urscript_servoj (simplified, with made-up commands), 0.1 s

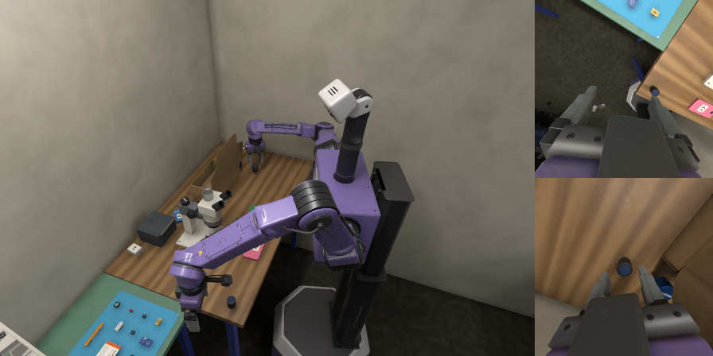R joints 149 106 31 103 -67 -113 -74, 394 -534 84, 0 0 -100, 91 41 0, 52. L joints 161 15 -12 105 4 -63 8, 470 380 227, 0 0 -100, 0 -100 0, 94. Torso joints 740. Base. Camera 262 822 1084, 4 -77 -63, -100 -6 2
right: servoj([2.6002, 1.8505, 0.5450, 1.7896, -1.1607, -1.9664, -1.2833])
right: rq_move(114)
left: servoj([2.8143, 0.2672, -0.2087, 1.8289, 0.0766, -1.1037, 0.1431])
left: rq_move(0)
set_torso([0.740])
set_base([0.000, 0.000, 0.0000])

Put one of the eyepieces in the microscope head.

right: servoj([2.6163, 1.8392, 0.4652, 1.7643, -1.2139, -1.8719, -1.3317])
set_base([0.000, 0.000, 0.0002])
